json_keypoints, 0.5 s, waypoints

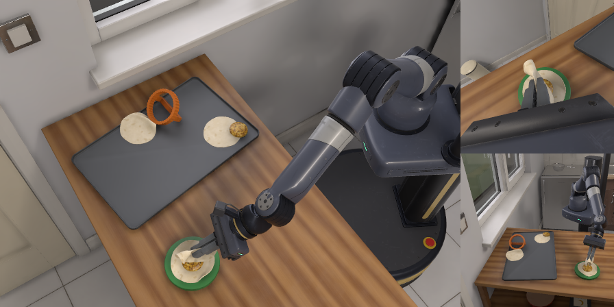R 665 425 80, 79 16 -59, 22 -98 2, 3. Camera 610 881 1191, -3 -55 -84, -100 6 0
{"arm": {"points": [570.3, 405.2, 151.0, 662.5, 436.2, 79.8, 667.6, 413.4, 80.3]}}

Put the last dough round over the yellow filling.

{"arm": {"points": [577.9, 404.0, 139.9, 670.2, 434.8, 68.9, 674.7, 415.3, 69.2]}}
